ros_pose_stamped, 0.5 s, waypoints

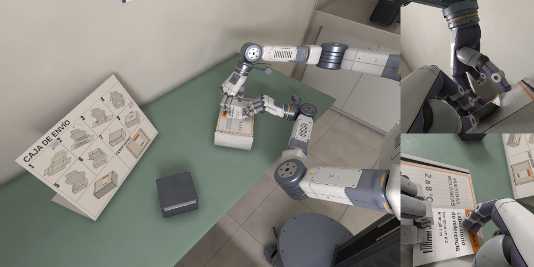R 650 -70 98, -2 -8 -100, 23 97 -8, 66, tips 16 5 124, 23 86 125, 6 86 125, -9 40 66, -22 39 59. L 579 -71 100, 76 31 -57, -54 -19 -82, 0, tips 16 -39 124, 21 -50 125, 4 -51 126, -12 -48 122, -28 -49 109. Base. Camera 353 645 764, 36 -56 -75, -84 -55 0
right_pose: {position: {x: 0.6500, y: -0.0698, z: 0.0976}, orientation: {x: -0.115, y: -0.992, z: 0.042, w: 0.003}}
right_gripper: {position: 0.0660}
right_thumb: {thumb_x: 0.0156, thumb_y: 0.0049, thumb_z: 0.1240}
right_index: {index_x: 0.0234, index_y: 0.0861, index_z: 0.1254}
right_middle: {middle_x: 0.0062, middle_y: 0.0858, middle_z: 0.1250}
right_ring: {ring_x: -0.0095, ring_y: 0.0396, ring_z: 0.0659}
right_little: {little_x: -0.0216, little_y: 0.0392, little_z: 0.0591}
left_pose: {position: {x: 0.5794, y: -0.0713, z: 0.1001}, orientation: {x: -0.728, y: 0.507, z: -0.251, w: 0.387}}
left_gripper: {position: 0.0000}
left_thumb: {thumb_x: 0.0156, thumb_y: -0.0389, thumb_z: 0.1239}
left_index: {index_x: 0.0206, index_y: -0.0500, index_z: 0.1252}
left_middle: {middle_x: 0.0039, middle_y: -0.0505, middle_z: 0.1256}
left_ring: {ring_x: -0.0122, ring_y: -0.0479, ring_z: 0.1215}
left_little: {little_x: -0.0275, little_y: -0.0493, little_z: 0.1093}
base: {forward: 0.0000, left: 0.0000, turn_left: 0.000}

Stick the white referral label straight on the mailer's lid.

right_pose: {position: {x: 0.6497, y: -0.0720, z: 0.0865}, orientation: {x: -0.114, y: -0.992, z: 0.053, w: 0.007}}
right_gripper: {position: 0.0705}
right_thumb: {thumb_x: 0.0154, thumb_y: 0.0048, thumb_z: 0.1240}
right_index: {index_x: 0.0244, index_y: 0.0907, index_z: 0.1253}
right_middle: {middle_x: 0.0062, middle_y: 0.0905, middle_z: 0.1257}
right_ring: {ring_x: -0.0095, ring_y: 0.0397, ring_z: 0.0644}
right_little: {little_x: -0.0215, little_y: 0.0392, little_z: 0.0591}
left_pose: {position: {x: 0.5800, y: -0.0713, z: 0.1001}, orientation: {x: -0.728, y: 0.507, z: -0.251, w: 0.387}}
left_thumb: {thumb_x: 0.0161, thumb_y: -0.0479, thumb_z: 0.1209}
left_index: {index_x: 0.0203, index_y: -0.0445, index_z: 0.1232}
left_middle: {middle_x: 0.0039, middle_y: -0.0485, middle_z: 0.1246}
left_ring: {ring_x: -0.0124, ring_y: -0.0454, ring_z: 0.1204}
left_little: {little_x: -0.0276, little_y: -0.0499, little_z: 0.1093}
